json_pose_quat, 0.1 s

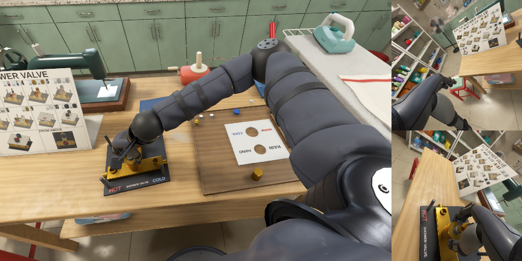R 488 -11 85, 0 0 -100, 82 57 0, 37, tips 15 20 124, 25 72 126, 6 73 125, -10 42 56, -22 42 51. L 291 465 314, 0 0 -100, -98 -18 0, 96, tips 15 12 123, 21 -106 124, 4 -106 125, -13 -107 122, -28 -104 102. Base. Head -30 50. Camera 116 -39 594, 56 -32 -77, -50 -87 0
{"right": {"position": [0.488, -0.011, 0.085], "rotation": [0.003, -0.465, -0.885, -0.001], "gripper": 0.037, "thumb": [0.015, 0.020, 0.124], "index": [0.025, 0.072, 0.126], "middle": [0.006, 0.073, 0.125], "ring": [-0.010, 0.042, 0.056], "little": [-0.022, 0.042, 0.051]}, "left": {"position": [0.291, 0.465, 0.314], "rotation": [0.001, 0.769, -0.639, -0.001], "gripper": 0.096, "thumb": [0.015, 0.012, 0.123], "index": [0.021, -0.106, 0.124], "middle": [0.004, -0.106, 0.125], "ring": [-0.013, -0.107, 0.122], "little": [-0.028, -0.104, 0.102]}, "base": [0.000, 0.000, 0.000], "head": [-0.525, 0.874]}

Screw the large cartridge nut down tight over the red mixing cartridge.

{"right": {"position": [0.489, -0.010, 0.084], "rotation": [-0.002, -0.649, -0.761, 0.003], "gripper": 0.023, "thumb": [0.018, 0.046, 0.117], "index": [0.023, 0.059, 0.123], "middle": [0.006, 0.061, 0.121], "ring": [-0.010, 0.043, 0.056], "little": [-0.021, 0.041, 0.052]}, "left": {"position": [0.291, 0.466, 0.314]}}
